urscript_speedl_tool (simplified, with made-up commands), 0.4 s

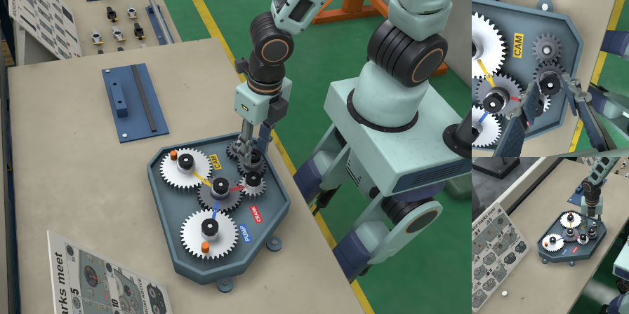R 90 726 652, 0 100 1, 71 0 70, 40. Base. Camera 828, 5 75 65, 100 -7 0

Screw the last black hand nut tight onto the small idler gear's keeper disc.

speedl(in_tool([0.000, 0.000, 0.000, 0.00, 0.00, 0.00]), a=5)
rq_move(219)
set_base([0.000, 0.000, 0.000])
